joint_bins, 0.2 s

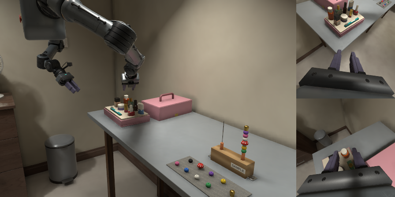R joints 51 50 -86 108 -29 -4 -129, 421 -54 163, 16 72 -67, 98 -22 0, 42. L joints 21 58 -127 136 59 -26 -173, 141 103 147, 50 -54 -68, -73 -68 0, 29. Torso joints 537. Base. Camera -67 -1310 453, 43 87 -26, 90 -44 -1

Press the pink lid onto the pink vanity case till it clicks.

121 132 133 130 142 111 142 115 128 128 128 128 128 128 128 78 128 128 128 128
